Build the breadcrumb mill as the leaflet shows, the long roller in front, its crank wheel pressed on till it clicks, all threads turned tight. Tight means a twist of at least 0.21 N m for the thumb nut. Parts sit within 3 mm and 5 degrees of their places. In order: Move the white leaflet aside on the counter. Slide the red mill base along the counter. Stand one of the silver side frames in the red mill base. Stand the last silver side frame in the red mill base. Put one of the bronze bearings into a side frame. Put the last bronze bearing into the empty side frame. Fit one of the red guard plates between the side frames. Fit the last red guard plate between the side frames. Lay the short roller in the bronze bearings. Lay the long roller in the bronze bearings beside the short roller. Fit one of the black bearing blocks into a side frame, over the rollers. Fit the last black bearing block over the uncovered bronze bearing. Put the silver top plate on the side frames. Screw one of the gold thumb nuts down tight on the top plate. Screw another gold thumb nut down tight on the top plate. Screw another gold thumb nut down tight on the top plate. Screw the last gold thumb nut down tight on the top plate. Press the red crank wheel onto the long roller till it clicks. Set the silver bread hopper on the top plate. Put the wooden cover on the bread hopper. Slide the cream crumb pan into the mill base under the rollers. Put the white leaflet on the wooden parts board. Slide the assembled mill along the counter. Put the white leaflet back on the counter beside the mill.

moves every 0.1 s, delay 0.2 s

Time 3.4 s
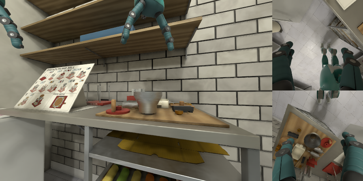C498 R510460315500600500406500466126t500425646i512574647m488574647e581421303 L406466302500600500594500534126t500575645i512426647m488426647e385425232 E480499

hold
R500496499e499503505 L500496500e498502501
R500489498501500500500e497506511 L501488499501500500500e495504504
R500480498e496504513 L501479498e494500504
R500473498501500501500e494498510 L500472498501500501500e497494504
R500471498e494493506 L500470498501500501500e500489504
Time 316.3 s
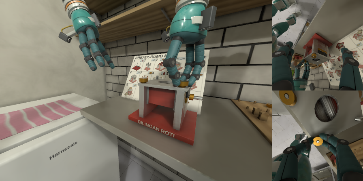C514 R528505308498600501598502517016t500482645i512513646m488517647e602447295 L476495326542591500500500600126t500575646i512426646m488426647e417454260 E480514

R500499497499554500500
R499499497500554500500e500494498
R499499497500553500500
R498499497500553501500
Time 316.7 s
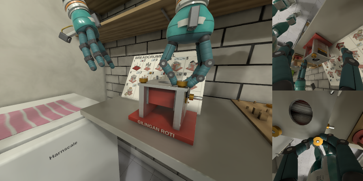C514 R528505308498600501587502450016t500482645i512513646m488517647e602445294 L476495326542591500500500600126t500575646i512426646m488426647e417454260 E480514

R498499497500552501500
R498499497500543501500e499495498
R497499498500532500500
R497499498500527500500
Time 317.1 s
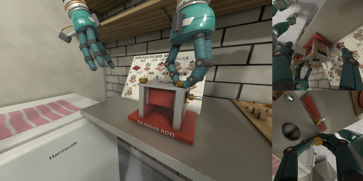C514 R528505307498600501527502404016t500482645i512512646m488517647e602443293 L476495326542591500500500600126t500575646i512426646m488426647e417454260 E480514

R497499498500526501500
R497499499500526501500
R497499499500526500500
R497499499500526500500e498495499
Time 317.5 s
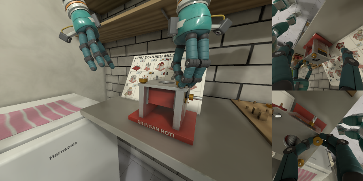C514 R528505307498600501493501400015t500482645i512512646m488517647e602442293 L476496326542591500500500600126t500575646i512426646m488426647e417454261 E480514

R497499499500526501500
R497499500500527501500
R497499500500526500500
R497499500500519500500
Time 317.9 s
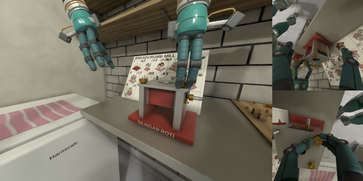C514 R528505307498600500452499412015t500482645i512512646m488517647e602441292 L476496326542591500500500600126t500575646i512426646m488426647e417454261 E480514

R497499500500513501500i500481490m500473487
R497498500500510501500
R499500500500498500500
hold
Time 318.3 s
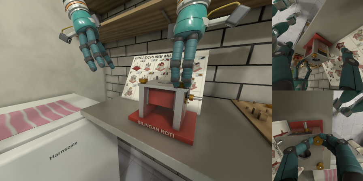C514 R528505307498600500437499422015t500482645i512511646m488517647e602441292 L476496326542591500500500600126t500575646i512426646m488426647e417454260 E480514

hold
hold
hold
R498498500501507500500t500529484i500480490m500472486
R497497500501513500500t500530484
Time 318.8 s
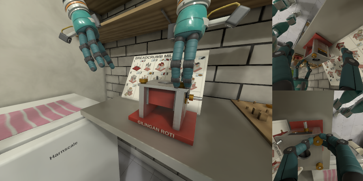C514 R528505307498600500441499419015t500482645i512511646m488516647e602441292 L476496326542591500500500600126t500575646i512426646m488426647e417454261 E480514

R497497500501510501500
hold
hold
R499500500500500500500
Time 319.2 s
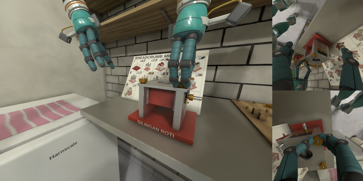C514 R528505307497600501432499427015t500482645i512511646m488516647e602441292 L476496326542591500500500600126t500575646i512426646m488426647e417454260 E480514

hold
hold
hold
R500500500500500500500
